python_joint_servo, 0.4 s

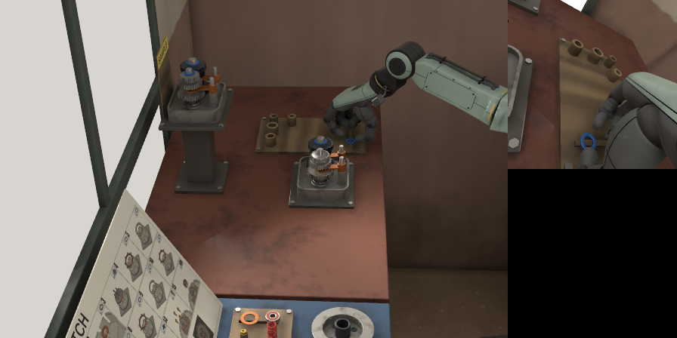R joints 12 -7 110 2 -65 -3, 522 -70 19, 0 1 -100, 99 -17 0, 16, tips 22 31 129, 23 82 131, 8 52 89, -13 48 79. Torso joints 757. Base. Camera -75 1550 1079, 39 -74 -55, -90 -44 -5
arm.servo_j([0.216, -0.130, 1.914, 0.035, -1.143, -0.048])
arm.gripper.move(0.016)
arm.move_thumb(0.022, 0.031, 0.129)
arm.move_index(0.023, 0.082, 0.131)
arm.move_middle(0.008, 0.052, 0.089)
arm.move_ring(-0.013, 0.048, 0.079)
torso.move(0.757)
base.move(0.000, 0.000, 0.000)

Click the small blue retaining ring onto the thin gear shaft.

arm.servo_j([0.209, -0.135, 1.900, 0.022, -1.116, -0.042])
arm.gripper.move(0.015)
arm.move_thumb(0.022, 0.033, 0.129)
arm.move_index(0.023, 0.080, 0.131)
arm.move_middle(0.008, 0.052, 0.090)
